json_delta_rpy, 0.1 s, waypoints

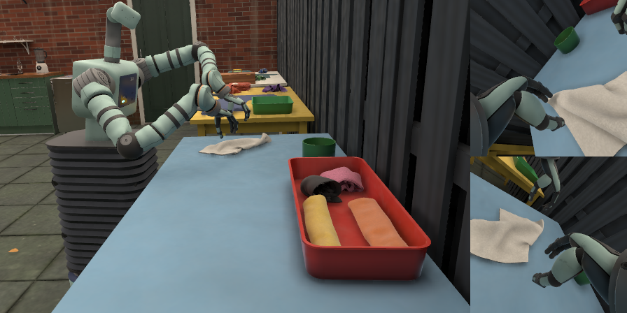R 562 -164 102, 11 13 -99, 65 74 17, 44, tips 13 12 104, 18 68 105, 3 68 106. L 587 34 117, 9 0 -100, -100 5 -9, 44, tips 12 -11 105, 18 -67 105, 3 -67 105. Base. Camera 771 -1546 425, -12 95 -29, 99 12 -4

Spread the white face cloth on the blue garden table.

{"right": {"position": {"x": 0.1, "y": -0.7, "z": 0.1}, "thumb": {"thumb_x": 0.0, "thumb_y": 0.5, "thumb_z": 0.0}, "index": {"index_x": 0.0, "index_y": 0.1, "index_z": 0.2}, "middle": {"middle_x": 0.0, "middle_y": 0.4, "middle_z": 0.0}}, "left": {"position": {"x": -26.3, "y": -11.3, "z": 1.0}, "rotation": {"roll": -0.1, "pitch": 1.5, "yaw": 2.5}, "thumb": {"thumb_x": 0.2, "thumb_y": 0.2, "thumb_z": 0.0}, "middle": {"middle_x": 0.0, "middle_y": -0.1, "middle_z": 0.0}}, "base": {"forward": -0.4, "left": 0.3, "turn_left": 0.0}}
